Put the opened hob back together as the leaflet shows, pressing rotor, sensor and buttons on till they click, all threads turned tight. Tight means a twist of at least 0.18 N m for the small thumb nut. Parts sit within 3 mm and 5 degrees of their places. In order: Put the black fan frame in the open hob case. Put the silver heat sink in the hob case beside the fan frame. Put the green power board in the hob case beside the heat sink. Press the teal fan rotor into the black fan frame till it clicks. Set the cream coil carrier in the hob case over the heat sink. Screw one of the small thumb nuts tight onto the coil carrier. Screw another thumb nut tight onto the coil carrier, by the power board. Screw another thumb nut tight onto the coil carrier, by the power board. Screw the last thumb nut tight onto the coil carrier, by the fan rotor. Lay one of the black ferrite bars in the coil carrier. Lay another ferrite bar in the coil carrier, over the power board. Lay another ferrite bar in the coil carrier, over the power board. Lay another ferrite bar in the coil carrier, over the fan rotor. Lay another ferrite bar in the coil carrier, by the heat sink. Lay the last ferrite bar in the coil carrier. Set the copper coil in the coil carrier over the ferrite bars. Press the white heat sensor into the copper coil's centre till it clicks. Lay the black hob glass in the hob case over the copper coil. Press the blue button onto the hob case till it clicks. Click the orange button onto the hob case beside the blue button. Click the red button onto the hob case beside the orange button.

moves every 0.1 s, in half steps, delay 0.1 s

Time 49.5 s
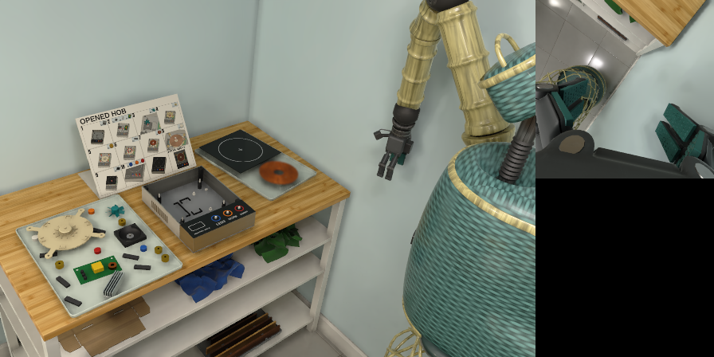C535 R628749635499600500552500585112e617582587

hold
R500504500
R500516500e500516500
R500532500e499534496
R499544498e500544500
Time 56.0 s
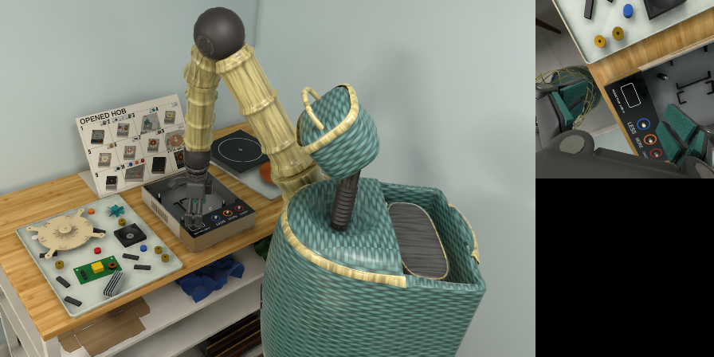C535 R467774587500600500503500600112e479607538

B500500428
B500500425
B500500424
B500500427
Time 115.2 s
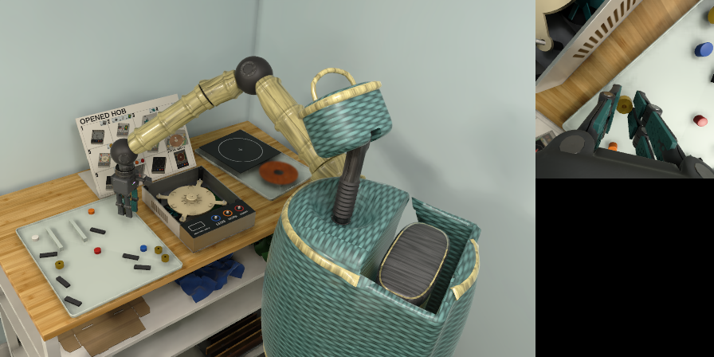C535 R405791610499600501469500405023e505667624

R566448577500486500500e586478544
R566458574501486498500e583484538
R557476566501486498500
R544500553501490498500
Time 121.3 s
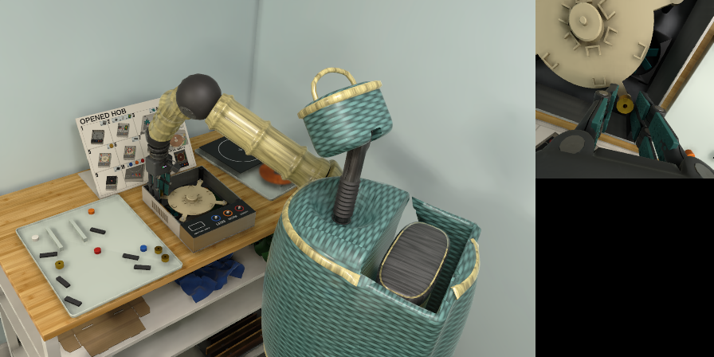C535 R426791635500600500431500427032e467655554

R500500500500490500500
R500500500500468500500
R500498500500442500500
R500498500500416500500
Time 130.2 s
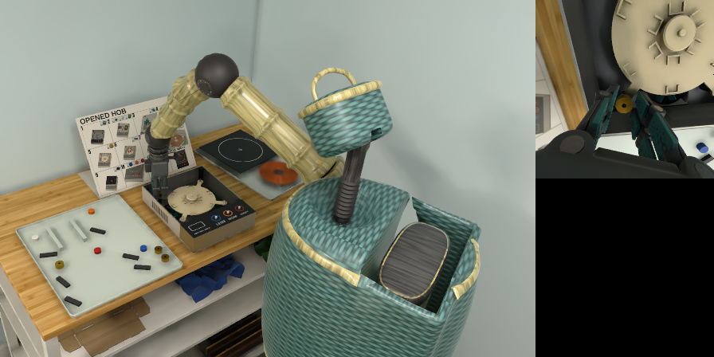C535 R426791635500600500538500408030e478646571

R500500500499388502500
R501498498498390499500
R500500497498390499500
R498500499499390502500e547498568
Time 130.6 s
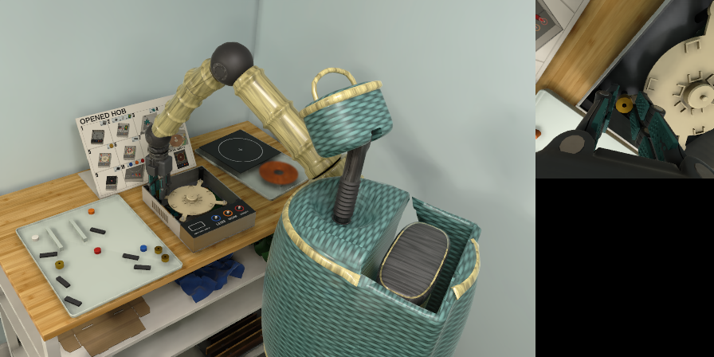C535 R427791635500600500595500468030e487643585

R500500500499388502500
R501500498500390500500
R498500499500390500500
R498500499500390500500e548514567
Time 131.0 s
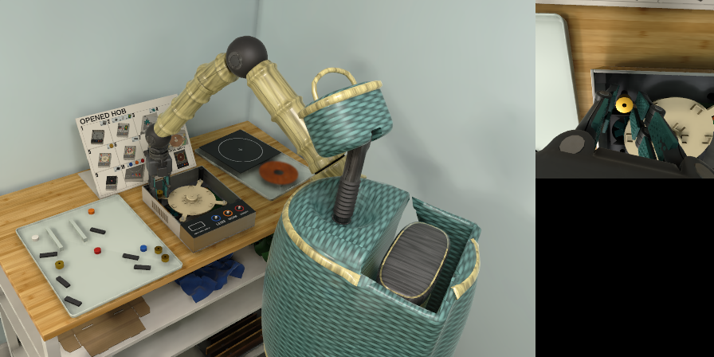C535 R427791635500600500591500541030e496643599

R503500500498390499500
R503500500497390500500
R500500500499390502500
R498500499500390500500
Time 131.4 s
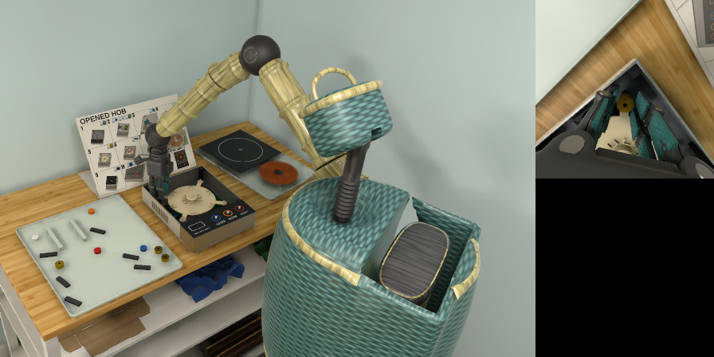C535 R427791635500600500519500598030e507647613

R500500497500390500500
R500500497499390502500
R501500498499390502500e541538553
R500500500500388500500
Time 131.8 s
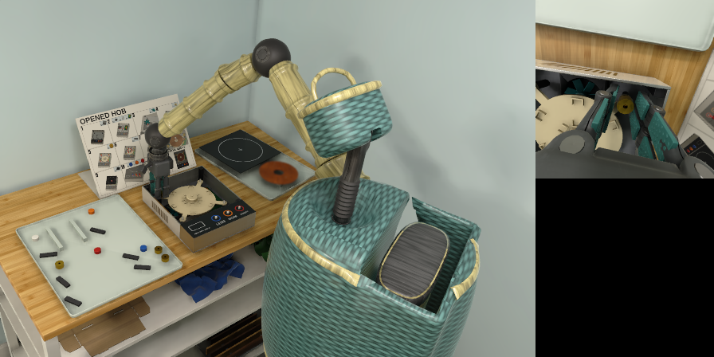C535 R426791635500600500439500579030e515653624

R500500500500388500500
R500500497500390500500
R500500497499390502500e533540538
R500500497497390500500
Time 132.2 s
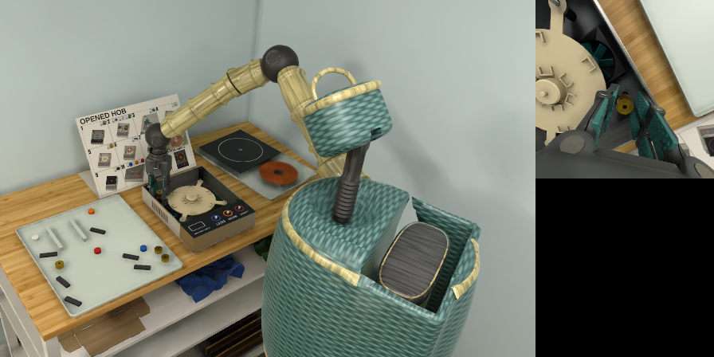C535 R426791635500600501400500507030e522661633

R500500500500394500500
R498500499500394500500e522534527
R500500497500394500500
R500500500499408502500
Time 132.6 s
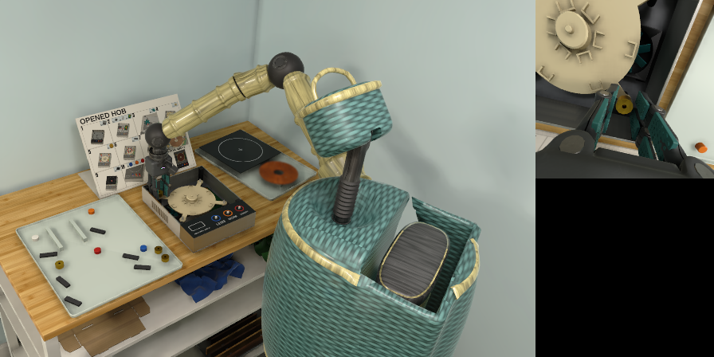C535 R426791635500600500427500431030e528669640

R500500500499428502488
R501500498500456500500e509518511
R500498497500482500500
hold
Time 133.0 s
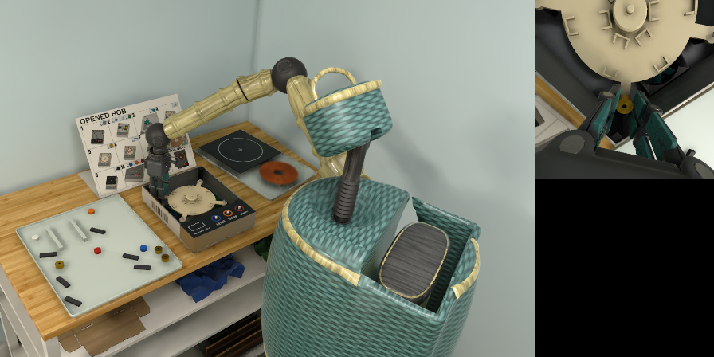C535 R426791635500600500472500404024e531674643

hold
R500500497500500500496
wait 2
R500500497500526500500
R500500497500552500500
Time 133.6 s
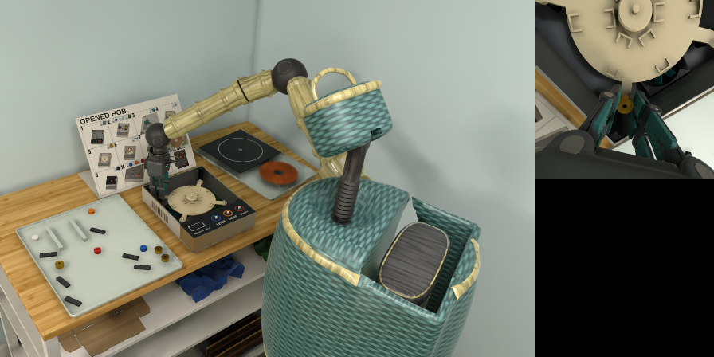C535 R426791635500600500476500403022e531675643

R500500497500576500500
R500500497500594500500e484474481
R500500497501604498500
R500500497500606497500
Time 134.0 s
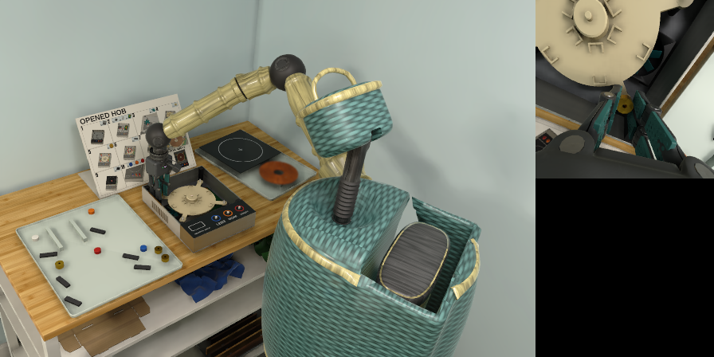C535 R426791635499600500437500423022e529670640

R500500497500610500500e478466473
R500500497501610498500
R501500498501610498500
R500498497501612498500e469464463
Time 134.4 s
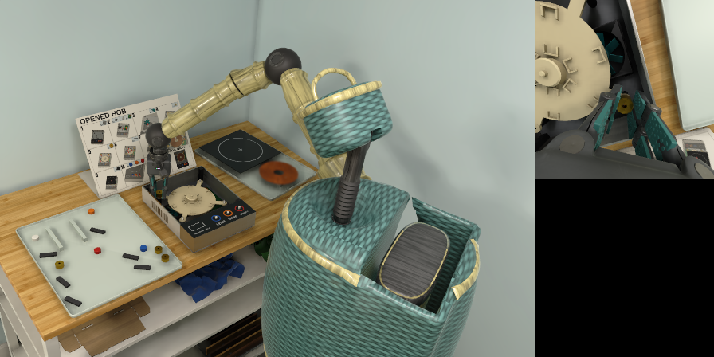C535 R426791635499600500400499492022e523662634

R500498497501612498500
R501498498501612498500
R501498498501610498500
R501498498501610498500
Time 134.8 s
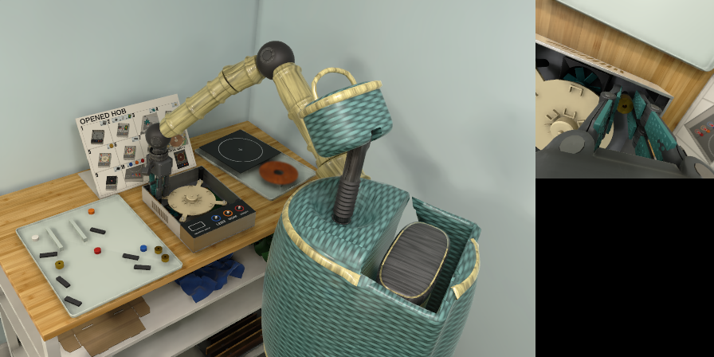C535 R426791635499600500429500570022e516654626

R501498498501610498500
R501498498501610498500e459474447
R501498498501612498500
R501498498501612498500
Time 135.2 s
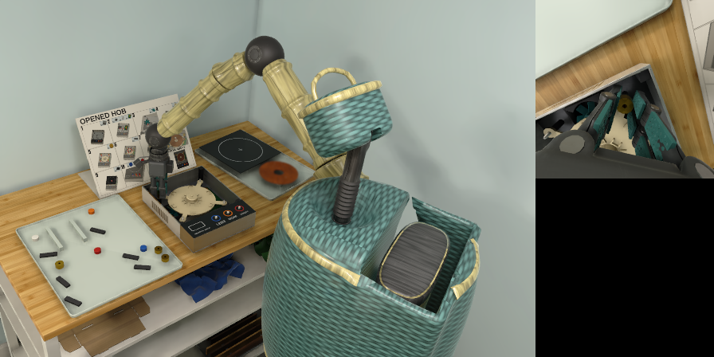C535 R426791635500600500515500599022e507648614

R501498498501610498500
R501498498501610498500
R501498498501610498500
R500498500501612498500
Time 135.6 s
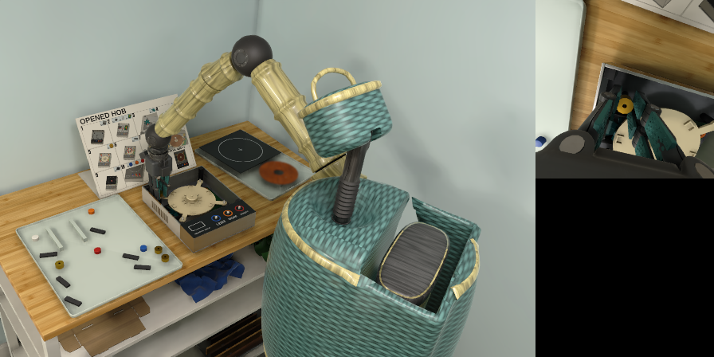C535 R426791635500600500584500554022e498644601

R500498500501612498500e458496438
R500496500501608498500
R502496501501610498500
R502496501501610498500
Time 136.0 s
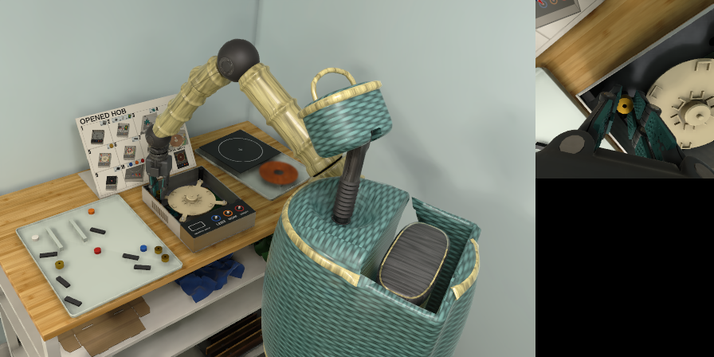C535 R426792635499600499596500473022e489643588

R501496498501610498500
R501496498501610498500
R501496498501608498500
R500496500501608498500
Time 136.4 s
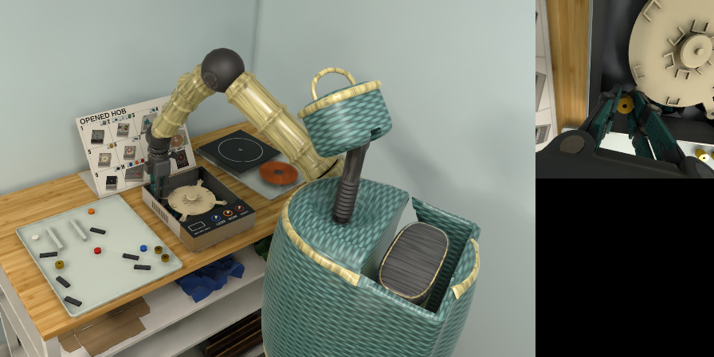C535 R426792635499600499543500410022e479645574

R500498500501592498500e469520450
R500498500501570498505
R500498500500542500500
hold
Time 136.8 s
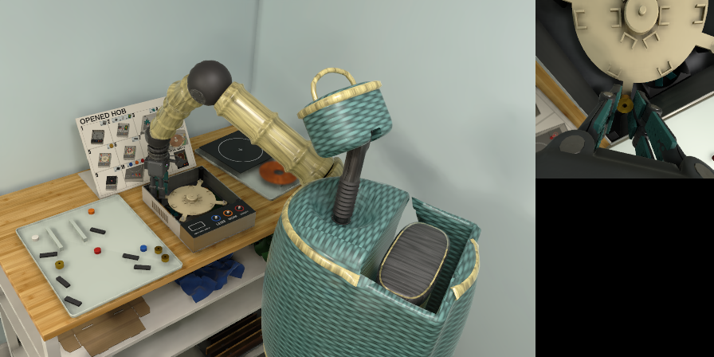C535 R426791635500600499478499403023e473650564

hold
hold
hold
R500498500502526501500
R500498500502544501500
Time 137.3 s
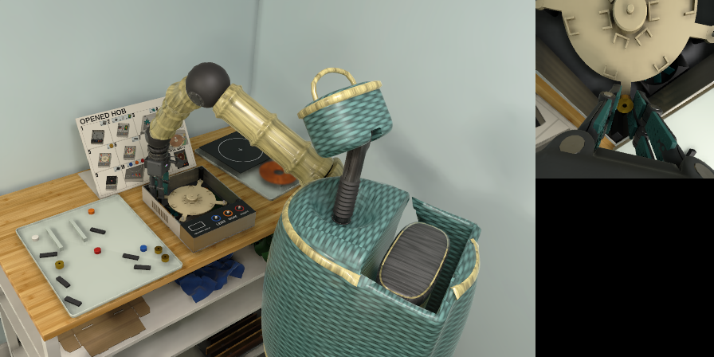C535 R426791635500600499472499404023e472650563

R500498500501534498500
hold
hold
R500498500502528501500
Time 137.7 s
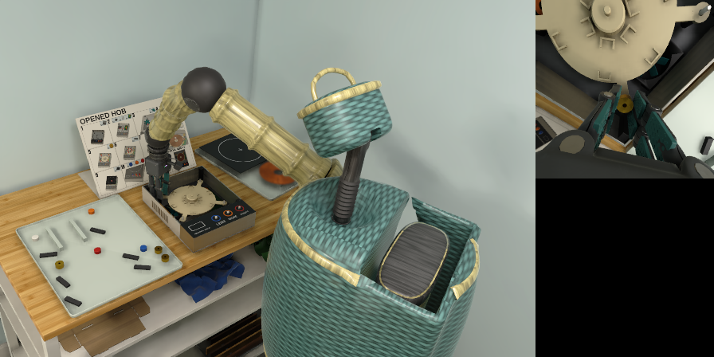C535 R426791635500600500451500413023e470652559

R500498500502552501510
R500498500500538500508
R500500500500514500500
hold
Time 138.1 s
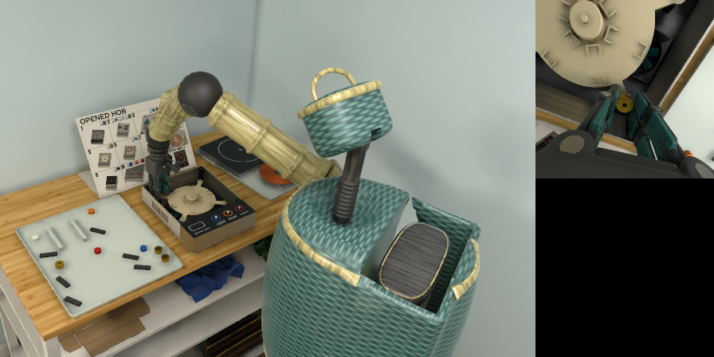C535 R426791635500600500433500426027e468654556

R503500500500496500500
R501498498501470498500
R498498499500444500500
R498500499500434500500
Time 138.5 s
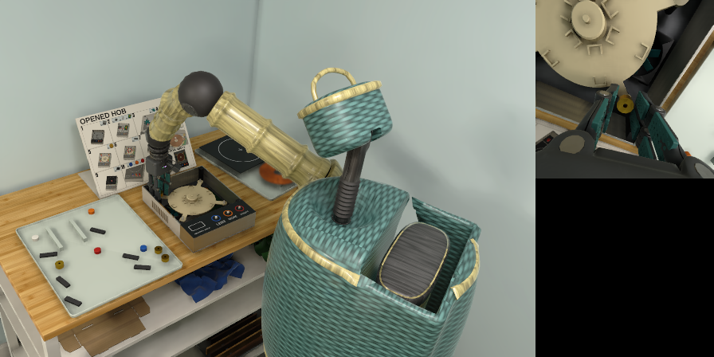C535 R426791635500600500438500422031e468653557

R502500501500438500488
R501500498500460500500
hold
hold
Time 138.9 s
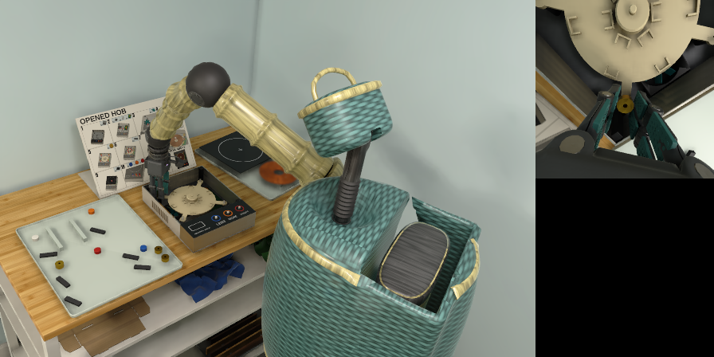C535 R426791635500600500475500403022e472650563

hold
R500498500500500500496
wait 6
R500498500500520500500
R500498500500536500500
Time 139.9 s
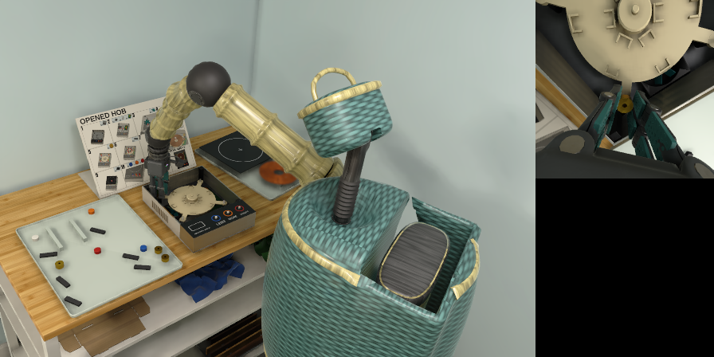C535 R426791635500600500475500403022e472650563

R500498500500528500500
R500498500500512500500
hold
hold
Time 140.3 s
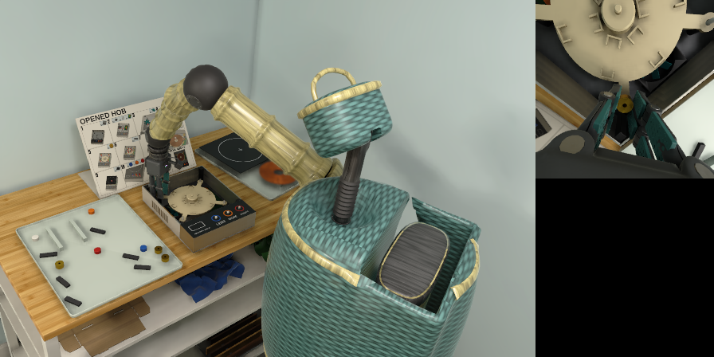C535 R426791635500600500461500408023e471651561

R500498500500526500500
R500498500500546500500
R500498500501536498500
R500498500501512498504
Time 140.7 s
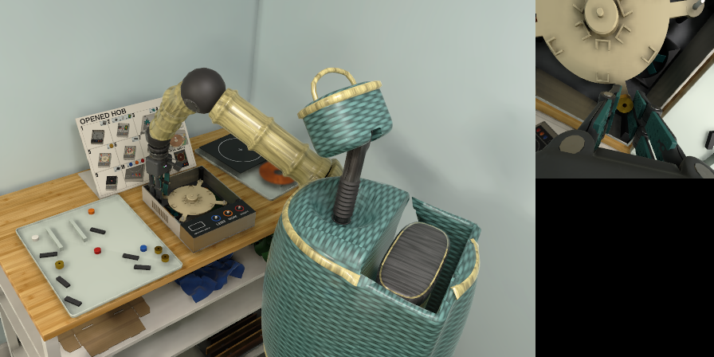C535 R426791635500600499446499416023e469652559

hold
hold
hold
hold
R500498500502500501510
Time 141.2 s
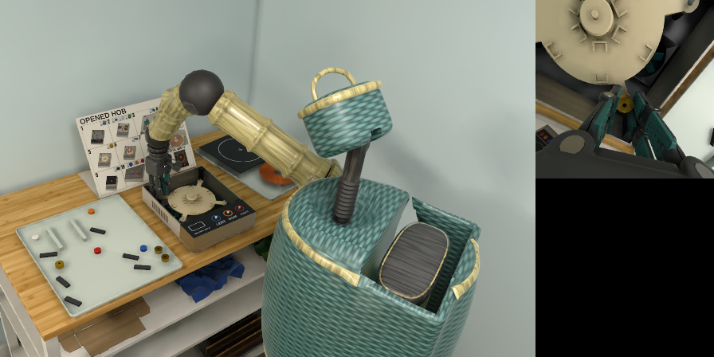C535 R426791635500600500441500419022e469653557

R500498500502500501509
hold
hold
hold
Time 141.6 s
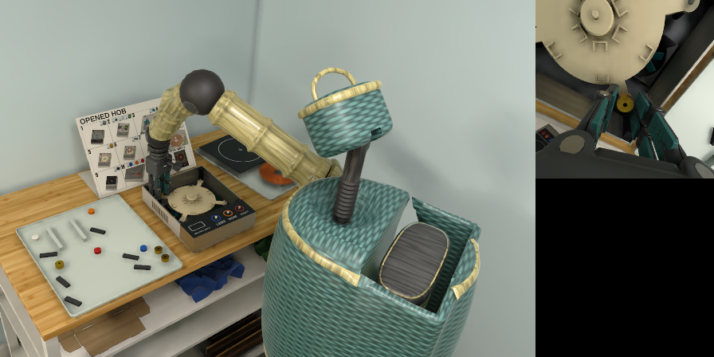C535 R426791635500600500441500419031e469653557

hold
hold
hold
R501502498
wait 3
R500480500
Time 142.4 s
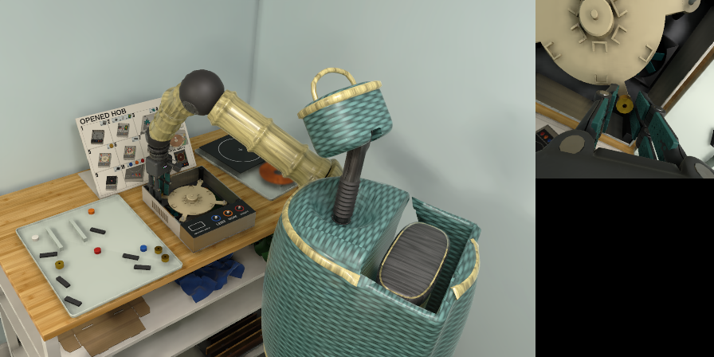C535 R426791635500600500441500419031e469653557

R498458499500498500500
R490444484500492500500
R477444468500482500509e518462479
R458468441498468499500e525462495
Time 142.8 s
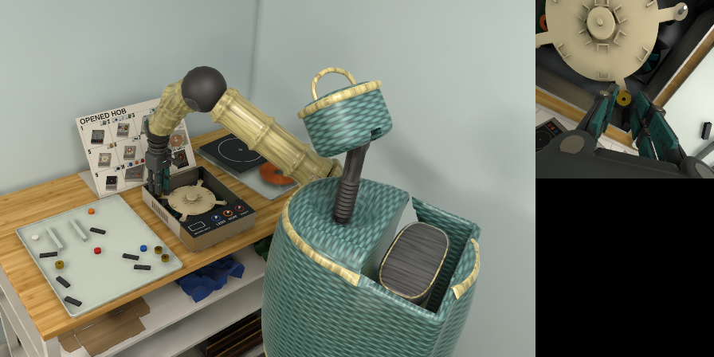C535 R426786635500600500442500418031e471649554

R442494420498454499500e518474494
R433508406500446500500e511484496
R426510401500444500500e506490500
R428512400499444502500e503496505
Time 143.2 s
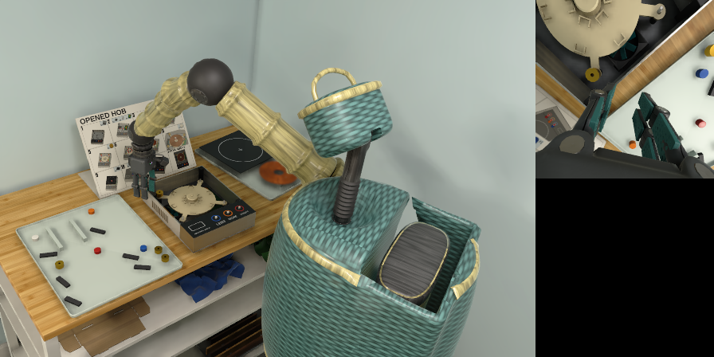C535 R416780621500600500467500406040e474643552

R431512402499444502500e497504503
R431512402497442500500e496508507
R429512401498442499500e494514516
R429512401500444500500e490520512
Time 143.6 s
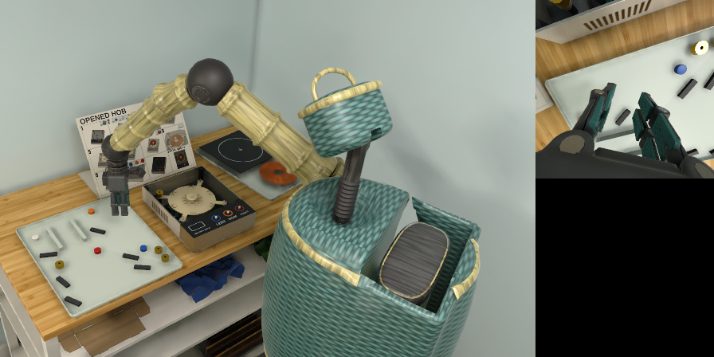C535 R398783596500600500516500401040e474643552

R429514401499444502500e487526512
R431512402499444502500e483530511
R431512402497444500500e480538517
R429512401497444500500e477544509
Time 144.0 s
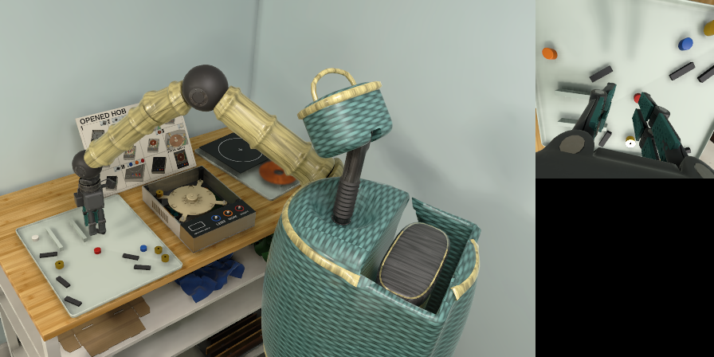C535 R383786574501600501556500417040e470649554

R431514405499446502500e474552512
R442516417499454502500e475550505
R455518436499464502500e477544496
R473520461499478502500e483534499
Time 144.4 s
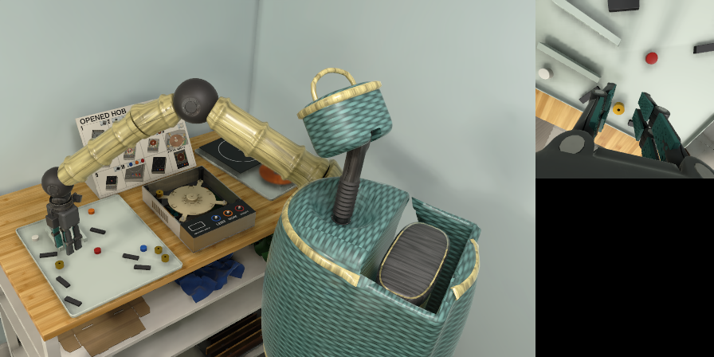C535 R370788555501600500582500443040e465660555

R490522484499490502500e491524508
R498514496e497514510
hold
R500498500
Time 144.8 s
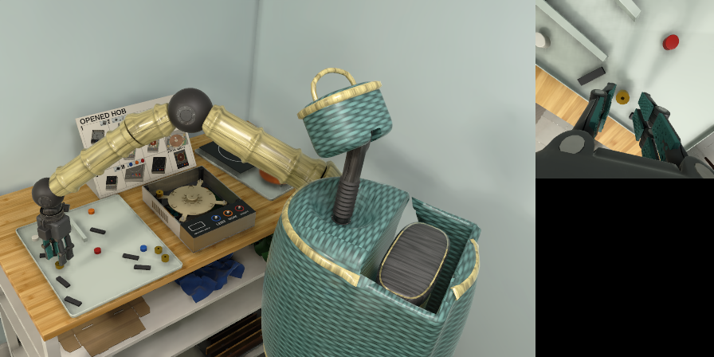C535 R365793548500600500590500455040e462666556

hold
hold
hold
hold
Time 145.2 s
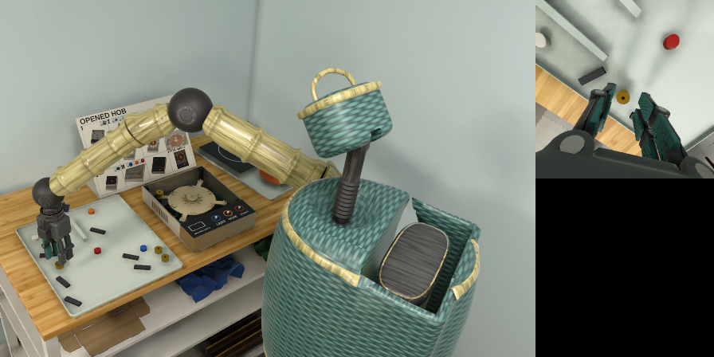C535 R365793548500600500589500455040e462666556

R498518499
R497536497
R497542497
R498534499
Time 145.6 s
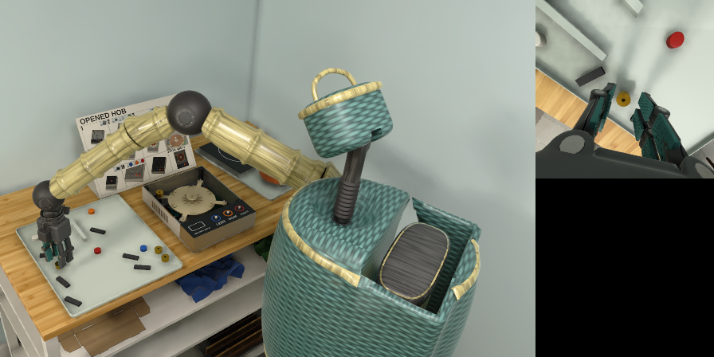C535 R364797548500600500589500455040e461669556

R500518500
hold
hold
R500498500500500500478
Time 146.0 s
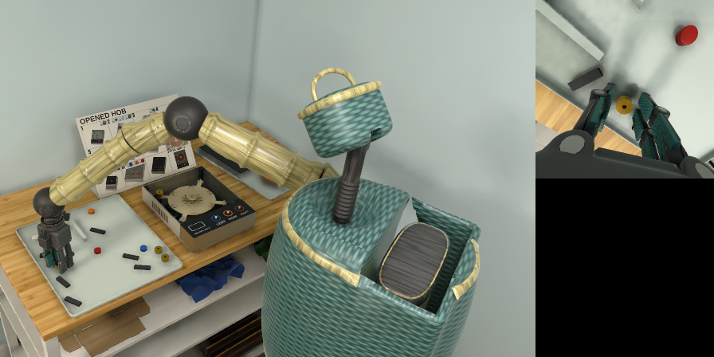C535 R364801548500600500589500455040e460672555

hold
hold
R501500498
hold
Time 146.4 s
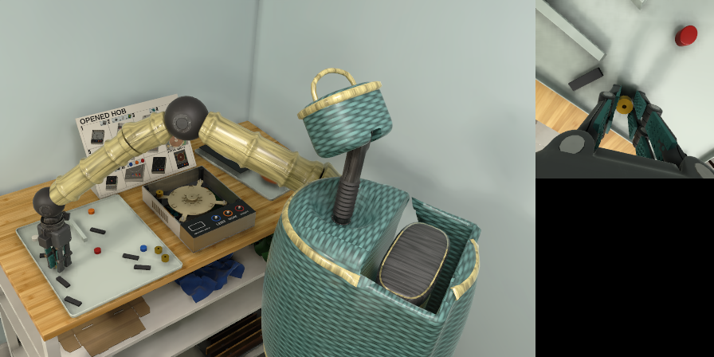C535 R364801548500600500589500455023e460672555

R501500498500500500493
R500500500500500500504
hold
hold
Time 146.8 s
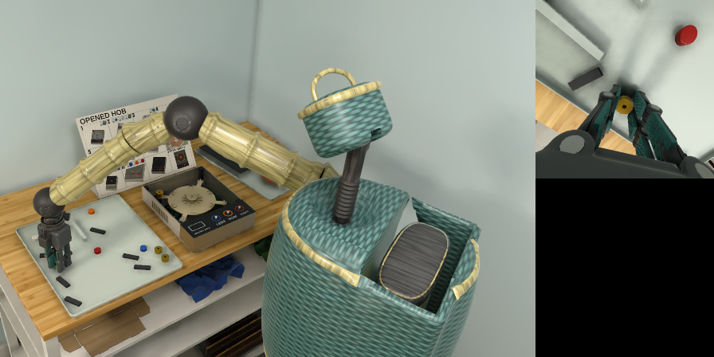C535 R364801548500600500589500455023e460672555

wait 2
R505484504502496501500
R515468510500488500500
R542460528500468500500e529452543
R568464547500446500500e544442572
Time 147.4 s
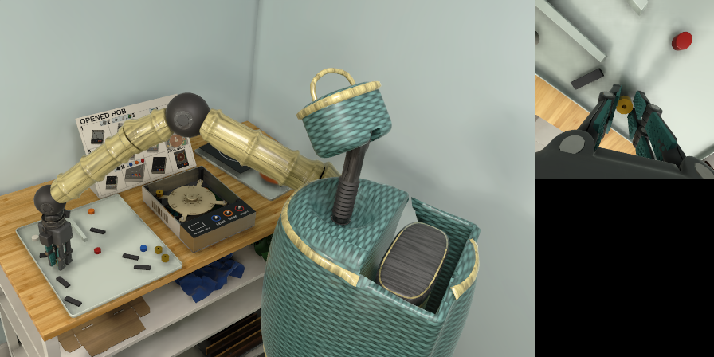C535 R365798549500600500591500459023e461668556

R589472562498428499500e557442590
R601478570500420497500e565448600
R602480571500416497500e573454606
R604480572498414499500e579462608
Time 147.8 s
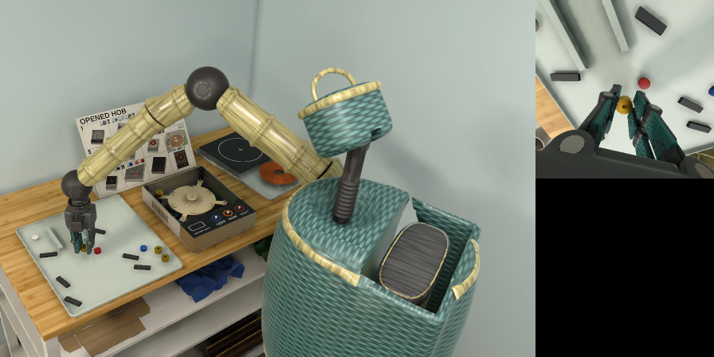C535 R383792562499600500600501508023e473655574

R607482572498414499500e584470608
R608482573500414497500e590478607
R605482571500416497500e592484602
R604482572501416498500e601490601
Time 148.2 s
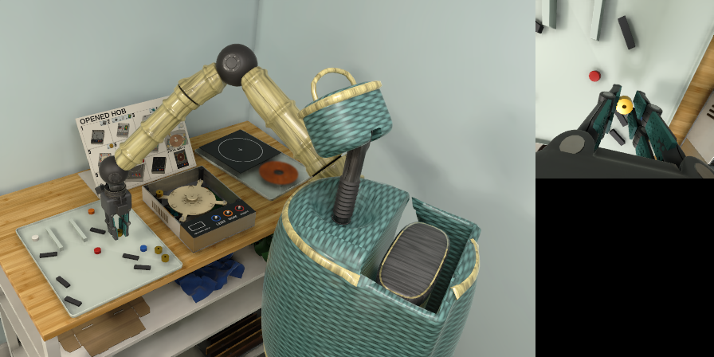C535 R403788575499600500579501561023e492648598

R604482572501416498500
R605482573500414497500
R605482573500414497500e620510594
R604484572501416498500e627516589
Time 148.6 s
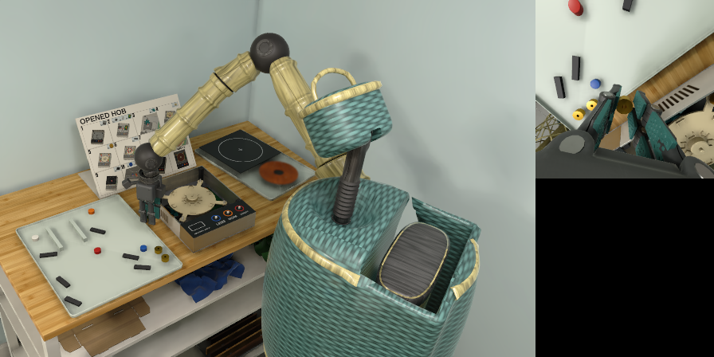C535 R426784591499600500527500596023e515646619

R605484573501414498500
R604484572500416497500
R604482572500416497500e643530563
R605482573500414500500e651538557
